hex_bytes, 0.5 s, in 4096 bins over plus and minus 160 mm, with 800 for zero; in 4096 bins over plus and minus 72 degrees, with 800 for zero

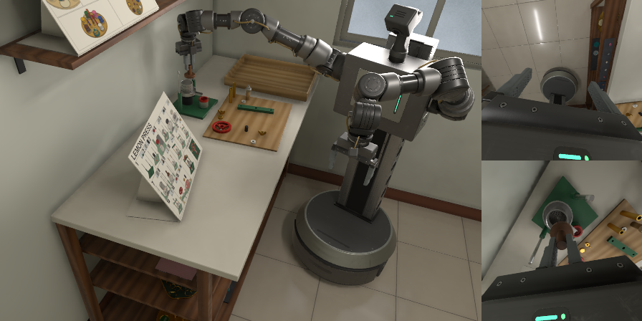R -198 790 1685, 0 100 0, 82 0 57, 19. L 380 767 930, 0 100 0, -79 0 61, 110. Base. Camera 1001, 3 62 78, 100 -5 0

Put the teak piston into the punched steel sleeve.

8967A77AF7F77FC7FAFFF800800800800800800000800800800
